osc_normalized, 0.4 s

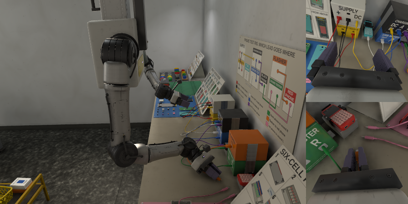R 411 -231 22, 69 -58 -44, -64 -77 0, 11. L 325 277 167, 90 -1 -43, -1 -100 0, 94. Base. Camera 219 -995 681, -8 93 -37, 100 6 -6

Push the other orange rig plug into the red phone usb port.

[-0.004, -0.047, 0.148, -0.002, 0.001, 0.202, 1.00, 0.000, 0.000, 0.000, 0.000, 0.000, 0.000, -0.99, 0.000, 0.000, 0.000]
